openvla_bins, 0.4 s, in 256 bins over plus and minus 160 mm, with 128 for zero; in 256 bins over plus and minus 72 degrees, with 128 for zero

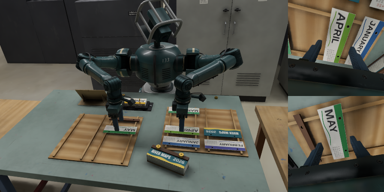R -119 130 1057, 8 86 50, -17 51 -84, 70. L 175 127 1019, 6 86 51, -20 51 -83, 70. Base. Camera 696, -7 -86 -51

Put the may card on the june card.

128 131 129 128 128 128 162 129 129 129 128 128 128 162 128 128 128
